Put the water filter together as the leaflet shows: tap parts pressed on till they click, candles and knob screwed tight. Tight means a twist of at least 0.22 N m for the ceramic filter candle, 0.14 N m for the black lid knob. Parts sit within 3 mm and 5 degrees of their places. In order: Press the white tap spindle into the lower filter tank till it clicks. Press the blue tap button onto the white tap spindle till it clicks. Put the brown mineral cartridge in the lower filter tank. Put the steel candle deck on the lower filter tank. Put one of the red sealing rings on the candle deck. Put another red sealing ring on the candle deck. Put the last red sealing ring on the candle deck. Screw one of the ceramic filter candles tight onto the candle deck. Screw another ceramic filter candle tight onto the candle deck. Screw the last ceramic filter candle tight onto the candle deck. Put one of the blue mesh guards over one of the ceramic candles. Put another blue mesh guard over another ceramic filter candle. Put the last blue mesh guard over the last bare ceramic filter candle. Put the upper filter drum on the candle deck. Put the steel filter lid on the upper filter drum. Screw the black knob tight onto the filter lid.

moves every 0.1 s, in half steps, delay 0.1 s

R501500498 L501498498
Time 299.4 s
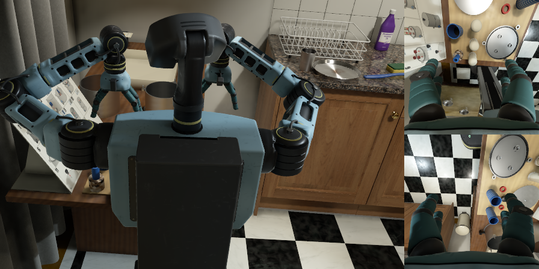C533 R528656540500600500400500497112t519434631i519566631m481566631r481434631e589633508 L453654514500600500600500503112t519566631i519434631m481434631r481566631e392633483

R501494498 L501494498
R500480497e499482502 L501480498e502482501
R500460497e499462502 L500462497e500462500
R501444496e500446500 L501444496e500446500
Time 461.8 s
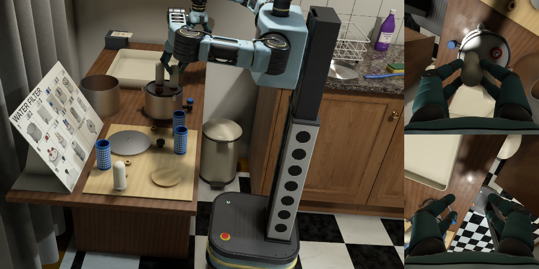C533 R514660697500600499593500537055t518464631i519536631m481536631r481464631e576619740 L491671634500600501408500461025t519520631i519479631m481480631r481520631e504616558

Lt500495500i500505500m500505500r500495500
Lt500495500i500502500m500505500
Lt500500499i500499500m500500499r500498500
Lt500495498i500507498m500507498r500494498
Lt500491496i500514495m500513495r500488495
Lt500492497
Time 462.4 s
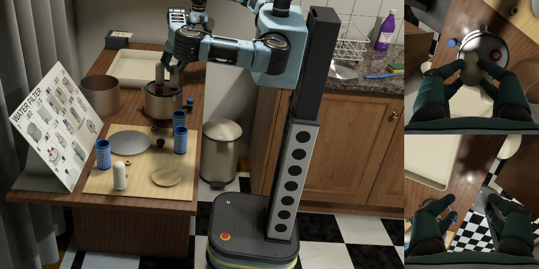C533 R514660697500600499593500537055t518464631i519536631m481536631r481464631e576619740 L491671635500600500410500456018t519516631i519482631m481482631r481516631e504616559

Lr500490496
L503498497
hold
L503498497500526500500
L503498497500570500500
L503498497500612500500
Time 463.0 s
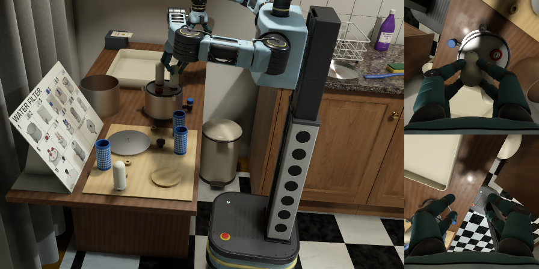C533 R514660697500600499593500537055t518464631i519536631m481536631r481464631e576619740 L491671635500600500407500462016t519515630i519483631m481484631r481516630e504616559

L503498497500636500500
L503498497500644500500t500492497i500514494m500513495r500487495
L503498497502648501500t500491497i500516494m500515495r500486495
L503498497502648501500t499490497m500515494r500485494
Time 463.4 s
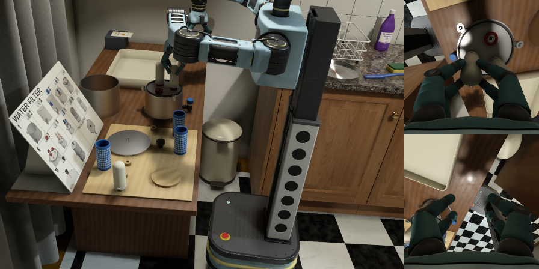C533 R514660697500600499593500537055t518464631i519536631m481536631r481464631e576619740 L491671635501600500406500535016t519515630i519483631m481484631r481516630e504616559

L503498497502648501500i500516494
L503498497500648503500
L503498497500648503500
L503498497502648501500
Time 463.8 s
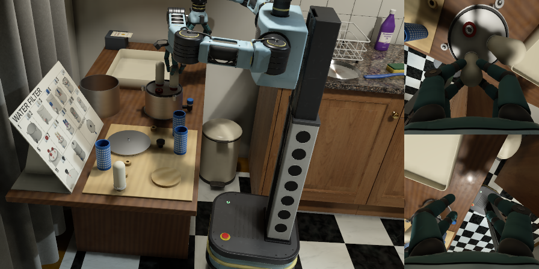C533 R514660697500600499593500537055t518464631i519536631m481536631r481464631e576619740 L491671635500600500455500589015t519515631i519484631m481485631r481516631e504617559

L501498496500648500500
L500498497500648500500
L501498498502648501500
L501498498502648501500
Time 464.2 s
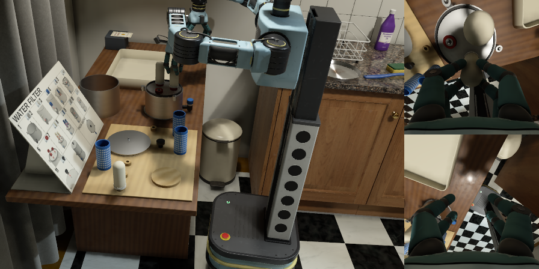C533 R514660697500600499593500537055t518464631i519536631m481536631r481464631e576619740 L491671635500600500546500589015t519515631i519484631m481485631r481516631e504618559

L501498498502648501500
L501498498500648500500
L501498498500648500500
L503498497500648500500
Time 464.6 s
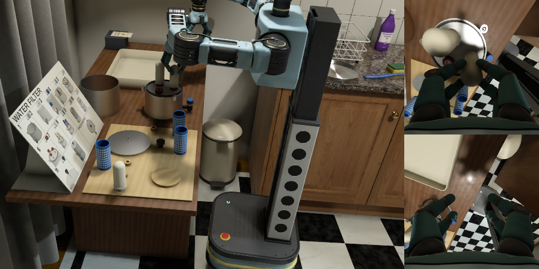C533 R514660697500600499593500537055t518464631i519536631m481536631r481464631e576619740 L491671635500600500597500524015t519515631i519484631m481485631r481516631e504618559

L503498497502648501500
L503498497502648501500
L503498497502648501500
L503498497500624500500t500495498i500508497m500507497r500492497
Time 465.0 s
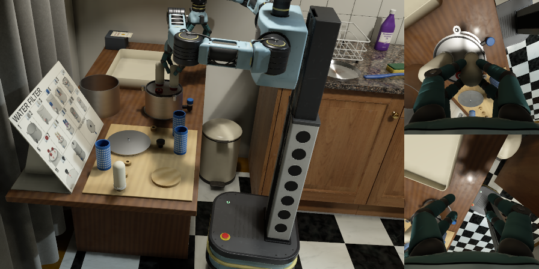C533 R514660697500600499593500537055t518464631i519536631m481536631r481464631e576619740 L491672635500600501583500444015t519515631i519484631m481485631r481515630e504619559

L503498497500578500500t500501500i500501500m500501500r500501500
L501498498500536500500t500502500i500498500m500498500r500502500
Lt500504500i500496500m500496500r500504500
L503498497t500508500i500493500m500493500r500507500
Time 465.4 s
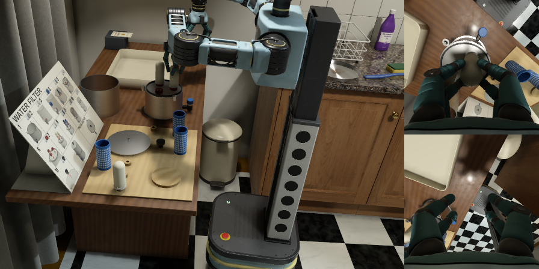C533 R514660697500600499593500537055t518464631i519536631m481536631r481464631e576619740 L491671635500600500550500414019t519517631i519482631m481483631r481518631e504619559

L503498497t499509500i500492500m500492500r500508500
Lt499506500i500496500r500505500
Lt500501500i500499500m500498500r500502500
L501498498500474500500t500499500
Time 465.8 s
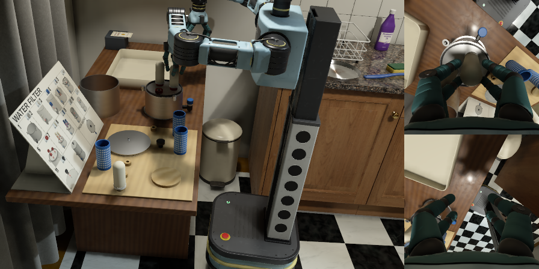C533 R514660697500600499593500537055t518464631i519536631m481536631r481464631e576619740 L491671635500600500550500413034t518525631i519475631m481476631r481524631e504619559

L501498498500428500500
L503498497500384500500
L503500497500360500500
L503500497500350500500
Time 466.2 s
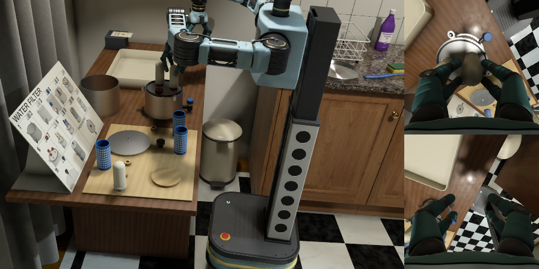C533 R514660697500600499593500537055t518464631i519536631m481536631r481464631e576619740 L491671635500600500581500441033t519524631i519475631m481476631r481524631e504619559

L503500497500348500500
L501498498500346500500
L501498498500346500500e500492503
L501498498500346500500
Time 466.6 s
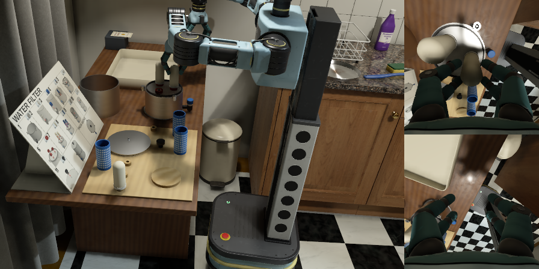C533 R514660697500600499593500537055t518464631i519536631m481536631r481464631e576619740 L491671635500600500597500524032t519524631i519475631m481476631r481524631e504619559

L503498497500346500500
L503500497500346500500
L503500497500346500500
L503500497500348500500
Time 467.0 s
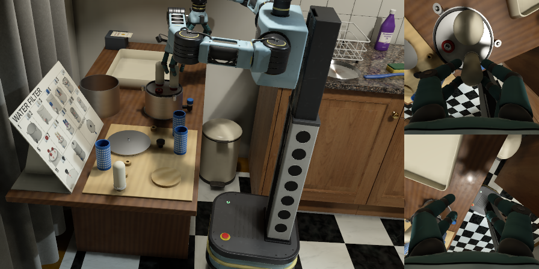C533 R514660697500600499593500537055t518464631i519536631m481536631r481464631e576619740 L491671635500600500544500590032t519524631i519475631m481476631r481524631e504617559

L501498498500348500500
L501498498500346500500
L501498498500346500500
L503500497500346500500
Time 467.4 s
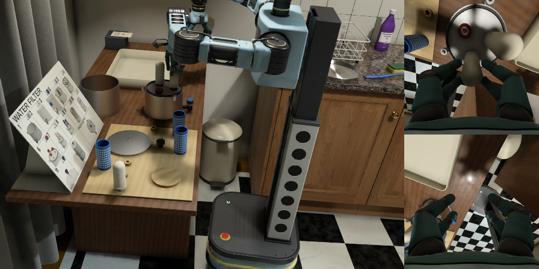C533 R514660697500600499593500537055t518464631i519536631m481536631r481464631e576619740 L491671635500600500459500591032t519524631i519476631m481476631r481524631e504617559

L503500497500346500500
L503500497500346500500
L503498497501348498500
L503498497501348498500
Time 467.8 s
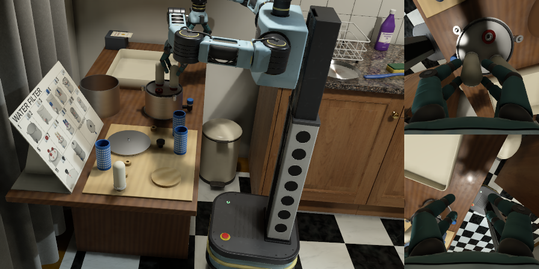C533 R514660697500600499593500537055t518464631i519536631m481536631r481464631e576619740 L491671635500600500404500527032t519524631i519476631m481476631r481524631e504617559

L501498498501346498500
L501498498498372499500t500495500i500505500m500505500r500496500
L501500498500418500500
Lt500495500i500505500r500496500
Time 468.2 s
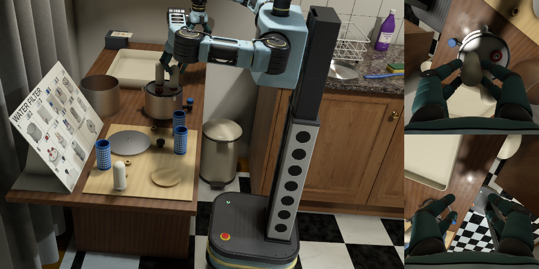C533 R514660697500600499593500537055t518464631i519536631m481536631r481464631e576619740 L491671635500600500414500449028t519522631i519477631m481478631r481523631e504616559

Lt500495500i500505500m500505500r500496500
L503498497500498500500t500495500i500505500m500505500r500496500
Lt500495500i500505500r500496500
Lt500501500i500501500m500499500r500496500
Lt500498499i500503499m500502499r500499500
